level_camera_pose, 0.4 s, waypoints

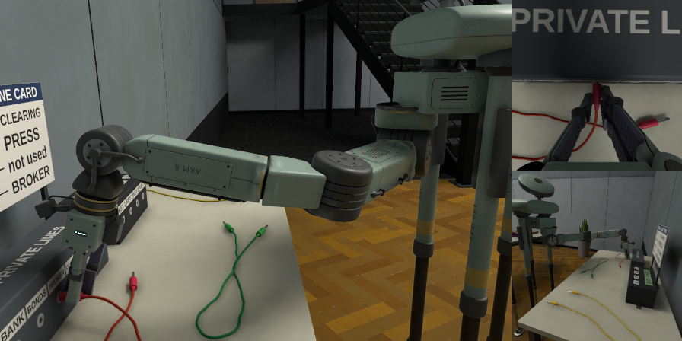R -304 351 611, -31 95 0, -2 0 100, 14. Base. Camera 417, -1 25 97, 100 2 0
R424588403469595500498500600014 B500500500

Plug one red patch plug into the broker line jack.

R422588403468595500498500600000
